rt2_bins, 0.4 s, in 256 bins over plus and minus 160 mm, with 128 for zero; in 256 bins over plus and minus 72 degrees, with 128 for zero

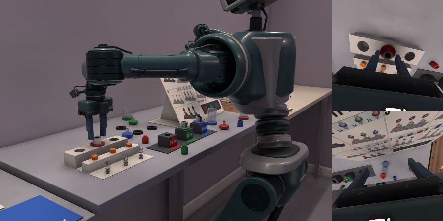R 419 -317 217, 0 0 -100, -1 -100 0, 110. L 424 331 81, 0 0 -100, -1 -100 0, 43. Base. Camera -394 1053 406, 58 -78 -22, -80 -59 0

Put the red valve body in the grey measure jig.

0 128 128 128 128 128 128 0 128 128 118 128 128 128 155 128 128 128
